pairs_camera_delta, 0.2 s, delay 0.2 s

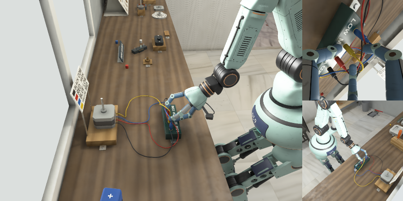R 83 57 956, -75 60 29, -63 -49 -60, 49, tips 0 -32 146, 27 16 146, -30 18 146. Base. Camera 723, 0 -77 -64

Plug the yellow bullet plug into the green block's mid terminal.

position x=+7 y=-22 z=-16 rotation rx=+0.0 ry=+3.7 rz=-4.4 grip=+11 thumb thumb_x=+0 thumb_y=-5 thumb_z=+1 index index_x=+5 index_y=+2 index_z=+1 middle middle_x=-5 middle_y=+4 middle_z=+1 | base forward=+0 left=+0 turn_left=+0.0
